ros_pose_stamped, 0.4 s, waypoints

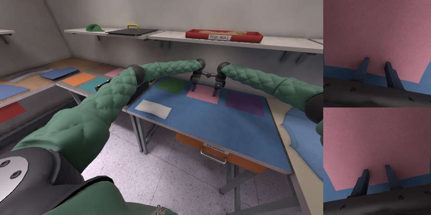R 997 -58 773, 0 0 -100, 100 -4 0, 38. L 1004 112 773, 0 0 -100, -100 4 0, 38. Base. Camera 143 35 1272, 69 31 -66, 41 -91 0
right_pose: {position: {x: 0.9974, y: -0.0576, z: 0.7731}, orientation: {x: -0.721, y: -0.693, z: -0.001, w: 0.001}}
right_gripper: {position: 0.0379}
left_pose: {position: {x: 1.0041, y: 0.1123, z: 0.7731}, orientation: {x: -0.694, y: 0.720, z: -0.001, w: 0.001}}
left_gripper: {position: 0.0378}
base: {forward: 0.0000, left: 0.0000, turn_left: 0.000}

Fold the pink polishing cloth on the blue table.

right_pose: {position: {x: 0.9975, y: -0.0577, z: 0.7696}, orientation: {x: -0.721, y: -0.693, z: 0.000, w: 0.000}}
right_gripper: {position: 0.0339}
left_pose: {position: {x: 1.0043, y: 0.1121, z: 0.7696}, orientation: {x: -0.694, y: 0.720, z: -0.001, w: 0.001}}
left_gripper: {position: 0.0308}
base: {forward: 0.0001, left: 0.0000, turn_left: 0.000}
